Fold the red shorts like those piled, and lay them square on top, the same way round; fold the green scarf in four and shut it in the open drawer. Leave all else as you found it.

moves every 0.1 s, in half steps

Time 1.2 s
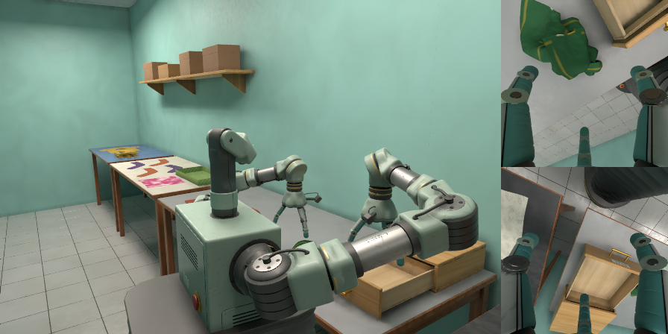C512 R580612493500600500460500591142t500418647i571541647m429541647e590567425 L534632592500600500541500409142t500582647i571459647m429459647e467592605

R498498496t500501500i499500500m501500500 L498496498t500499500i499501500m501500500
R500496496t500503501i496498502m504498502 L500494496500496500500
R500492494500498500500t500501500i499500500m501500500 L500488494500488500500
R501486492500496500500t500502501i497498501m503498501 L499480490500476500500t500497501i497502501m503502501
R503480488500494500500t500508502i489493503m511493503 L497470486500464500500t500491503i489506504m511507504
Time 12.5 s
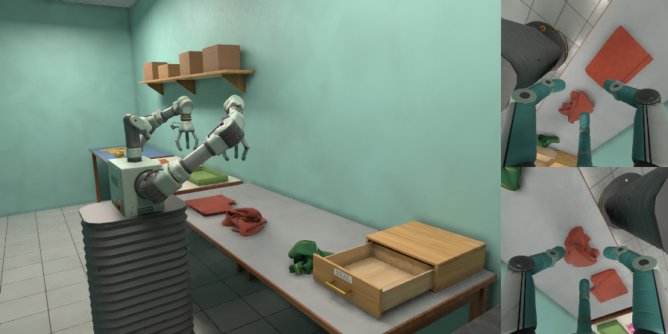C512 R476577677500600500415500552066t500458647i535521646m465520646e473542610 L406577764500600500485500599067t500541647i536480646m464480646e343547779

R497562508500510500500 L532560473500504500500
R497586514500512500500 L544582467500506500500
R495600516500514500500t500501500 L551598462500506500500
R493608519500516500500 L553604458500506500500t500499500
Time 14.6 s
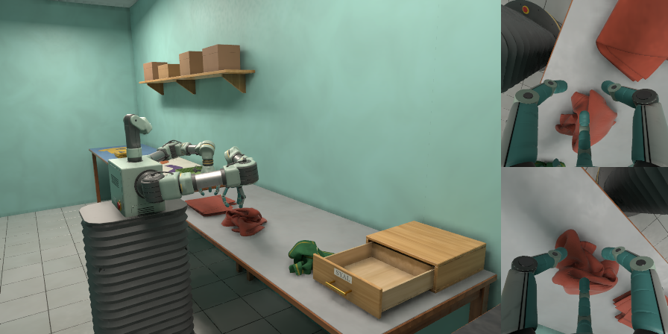C512 R473636688500600500434500575060t500462647i533519647m467519647e488582620 L435635743500600500497500600060t500538646i533481647m467481647e378582783

hold
R494516504500494500500t500504499i497498499m503498499
R489538513502488500500t500509497i490494497m510494497
R484566523500476500500t500506500i496497500m505498500
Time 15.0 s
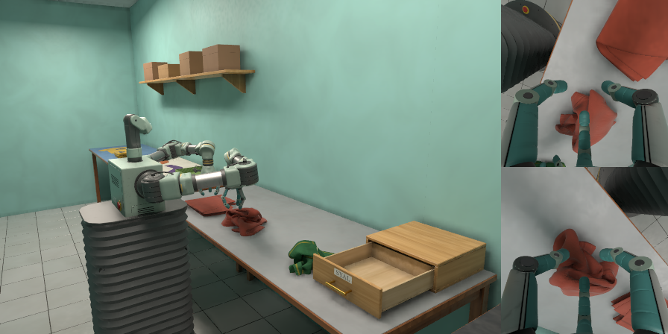C512 R472640689500600500431500572048t500467646i528516645m472516645e488584620 L435635743500600500497500600060t500538646i533481647m467481647e378582783

R480586530500468500500t500504501i497498501m503498501
R478594532500462500500t500502501i498499501m502499501
R480596528502460500500t500505500i496498500m503498500
R486588521502464500500t500505500i496498500m504498500
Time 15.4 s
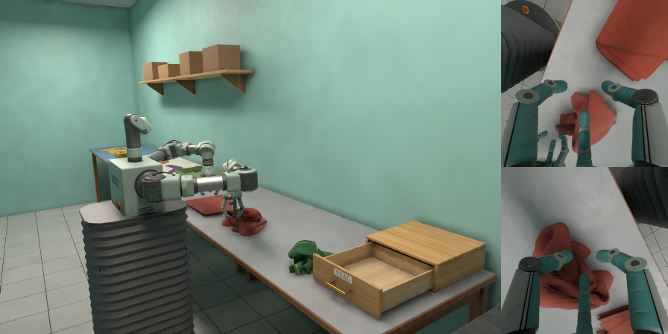C512 R470654694500600500418500558042t500472647i525514646m475515646e487592626 L436635743500600500497500600060t500538646i533481647m467481647e378582783

R491582515502470500500t500505498i494497498m506497498
R497572510502480500500t500513495i484491493m517491493
R503564508t500503499i497498499m503498499
R504554506t500507498i492496497m508495497
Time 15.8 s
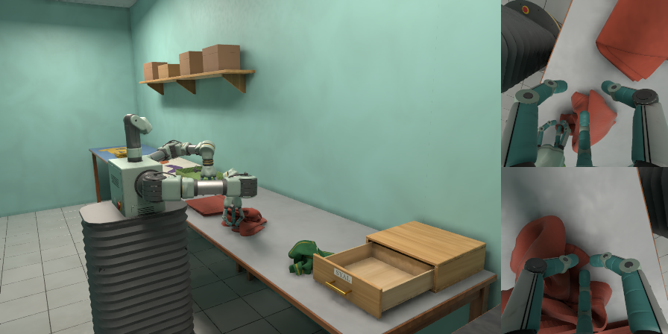C512 R469664696500600500413500549019t500481644i515509643m485509643e487599628 L435635743500600500497500600060t500538646i533481647m467481647e378582783

R502544504t500493503i507504504m492504504
R500536500
R500526500i507504503
R500518498
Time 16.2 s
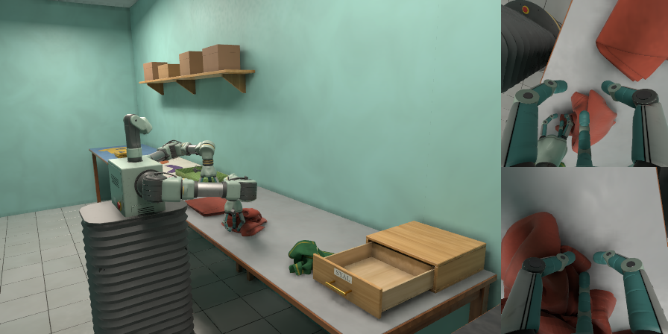C512 R470671697500600501412500548033t500475646i521512646m479512646e486603628 L435635743500600500497500600060t500538646i533481647m467481647e378582783

R500512498
hold
hold
Rt500498501
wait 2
R498504498t500497501
R498506498500500500500
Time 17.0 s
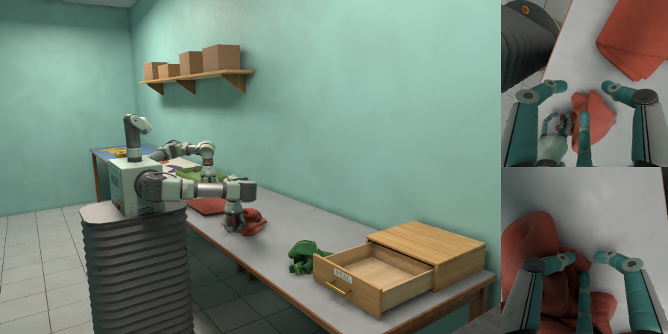C512 R470672697500600501412500548034t500475646i522513646m478513646e486604629 L435635743500600500497500600060t500538646i533481647m467481647e378582783

hold
Rt500497502
hold
Rt500497502
Rm499501501
hold
Rt500496502
hold
Rm499501500
Rt500498501m501500500
Rt500503499i497498499m505497498
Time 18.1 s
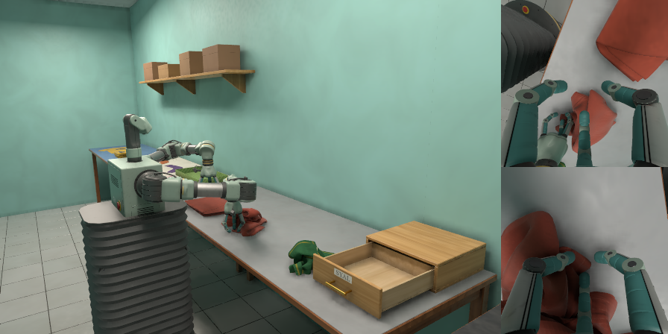C512 R470672697501600500413501548035t500475647i522513646m478513647e486604629 L435635743500600500497500600060t500538646i533481647m467481647e378582783

Rt500509497i489494496m512493495
Rt500514494i483490492m518490491
Rt500513495i484491492m516491492
Rt500508497i492495496m509495496
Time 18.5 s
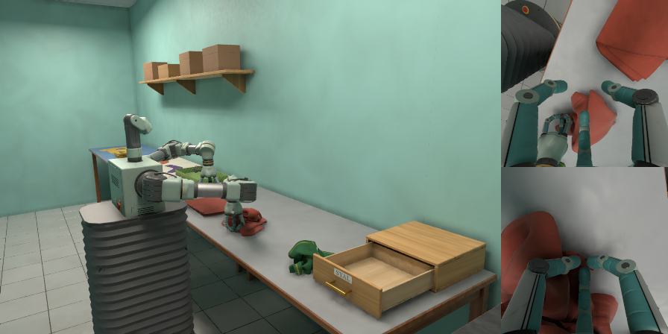C512 R470673697501600500412500548010t500485643i511506642m490506641e486605629 L436635743500600500497500600060t500538646i533481647m467481647e378582783

Rt500501501i500500501m500500501
Rt500498502i501502502m499502502
Rt500497502i501502502m498502502
Rt500500502i499500501m501500501
Rt500505499i492496496m507496497
Rt500509496i487492492m513493493
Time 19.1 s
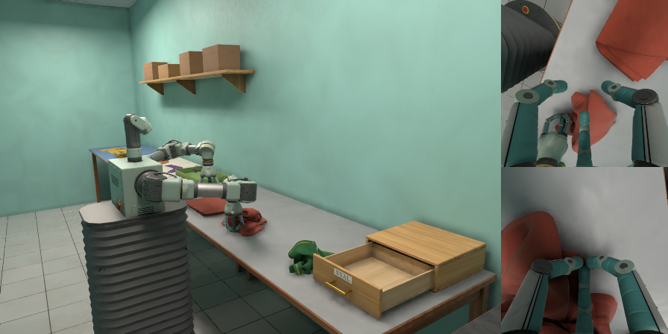C512 R470673697500600501412500548004t500489643i509505642m492504642e486605629 L435635743500600500497500600060t500538646i533481647m467481647e378582783

Rt500516491i479488485m520489485
Rt500518489i475487481m524488481
R500498498t500520487i473486478m526487478
Rt500520486i472485476m527486476
Rt500521485i471484474m528485475
hold
hold
Rm528485474
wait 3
R498492496
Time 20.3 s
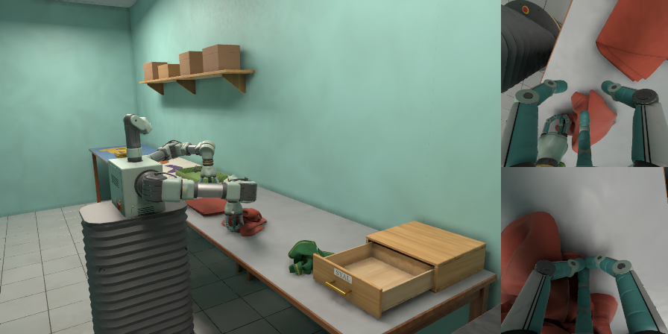C512 R470673697500600500412500548000t500493642i508503642m494502642e486605629 L435635743500600500497500600060t500538646i533481647m467481647e378582783

R498486496
R498476494
R496468494i471484474
R495462492
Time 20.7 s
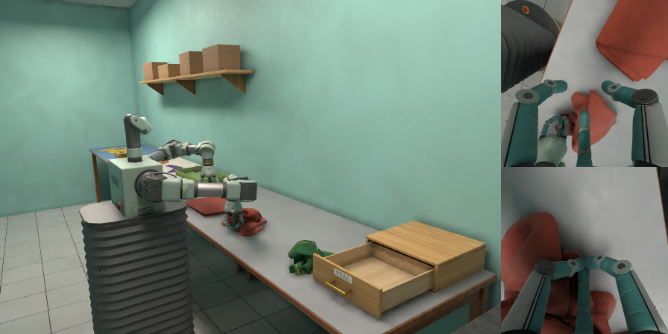C512 R470671696500600500412500548000t500493642i508503642m494502642e486603628 L436635743500600500497500600060t500538646i533481647m467481647e378582783

R495460492
R495460492
R495460492
R495464492
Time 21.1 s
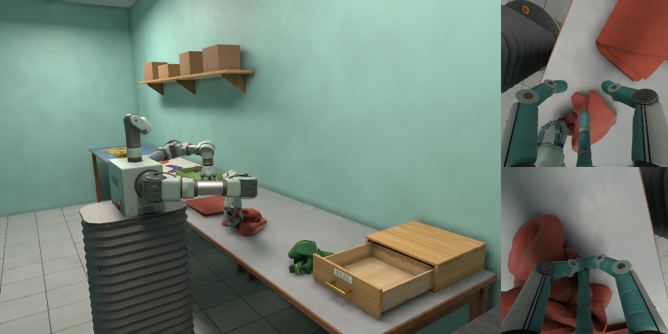C512 R469665695500600501412500548000t500493642i508503642m494502642e487599627 L435635743500600500497500600060t500538646i533481647m467481647e378582783

R496472494
R498480496
hold
hold
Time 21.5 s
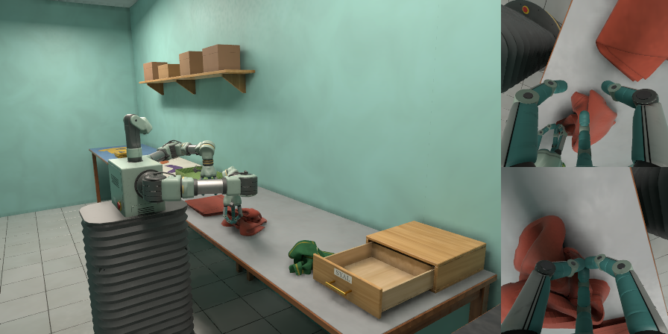C512 R469662695500600501412500548000t500493642i508503642m494502642e487597627 L435635743500600500497500600060t500538646i533481647m467481647e378582783

hold
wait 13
R498492498 L498492496
R498482498e500490502 L498482496e504486498
R498468498e500476502 L498468498e504472498
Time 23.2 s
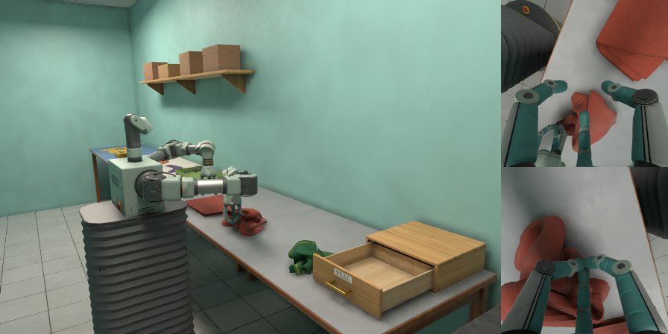C512 R469661695500600500412500548000t500493642i508503642m494502642e487597627 L435635743500600500497500600060t500538646i533481647m467481647e378581783

R498454498e500460502 L500454498e504458498
R498442498e500450502 L500442498e504450498
R498442498e500448502 L498442498e504450498
R500446498e500452502 L498446498e504452500
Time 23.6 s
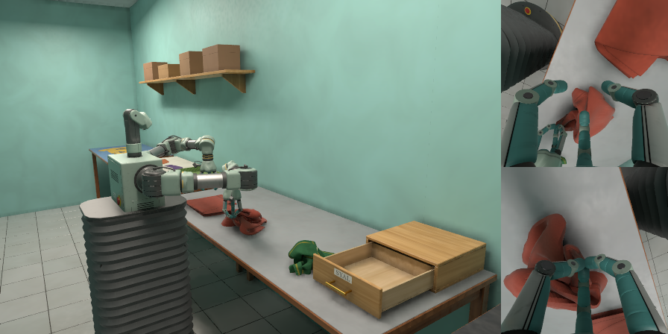C512 R469653695500600500412500548000t500493642i508503642m494502642e487590627 L436627743500600500497500600060t500538646i533481647m467481647e378574783

R500444498e500448502 L498444498e504448500
R500438498e500444502 L498440498e504442500
R498432498e500438502 L498432498e504438498
R498438496e500444502 L498440496e504444498
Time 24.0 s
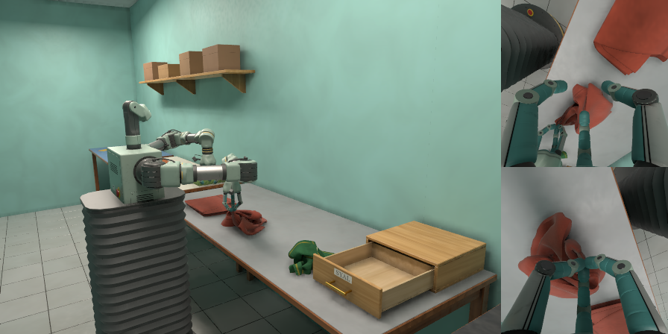C512 R469644695500600501412500548000t500493642i508503642m494502642e487581627 L436618743500600500497500600060t500538646i533481647m467481647e378566783

R498446496e500450502 L498446496e504450498
R500454496e498456502 L500454498e504456500
R500446498e498450504 L500446498e504450500
R500440498e498444504 L500440498e504444500
